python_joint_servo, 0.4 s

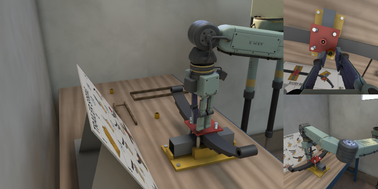R joints -60 98 81 86 83 100 158, 764 166 137, 0 1 -100, 8 100 1, 27. Torso joints 621. Base. Camera 1268 666 515, -49 -78 -39, -84 54 -3
arm.servo_j([-1.053, 1.714, 1.406, 1.495, 1.444, 1.747, 2.760])
arm.gripper.move(0.027)
torso.move(0.621)
base.move(0.000, 0.000, 0.000)

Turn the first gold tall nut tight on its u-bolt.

arm.servo_j([-1.061, 1.736, 1.429, 1.498, 1.424, 1.722, 2.153])
